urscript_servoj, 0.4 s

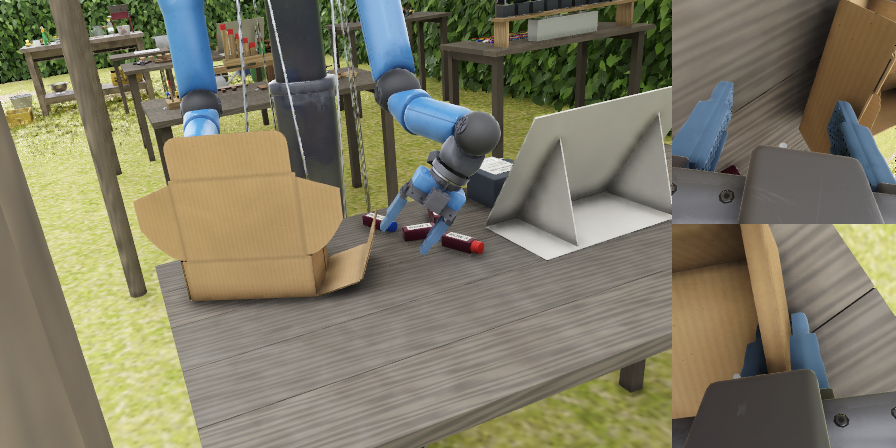R joints -16 -2 92 -6 -66 15, 497 -120 26, 41 1 -91, 3 -100 0, 13. L joints 27 13 79 34 -106 -20, 474 280 80, 2 -59 -81, 2 -81 59, 76. Torso joints 768. Base. Camera 1475 331 536, -91 -16 -39, -13 99 -11
servoj([-0.2768, -0.0431, 1.6096, -0.1085, -1.1580, 0.2687]) # right
rq_move(219) # right
servoj([0.4653, 0.2277, 1.3746, 0.5907, -1.8469, -0.3405]) # left
rq_move(49) # left
set_torso([0.768])
set_base([0.000, 0.000, 0.0000])

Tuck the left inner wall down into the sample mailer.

servoj([-0.2769, -0.0477, 1.6093, -0.1104, -1.1428, 0.2715]) # right
rq_move(243) # right
servoj([0.4007, 0.2298, 1.2141, 0.7374, -1.7470, -0.3642]) # left
set_base([0.000, 0.000, -0.0001])
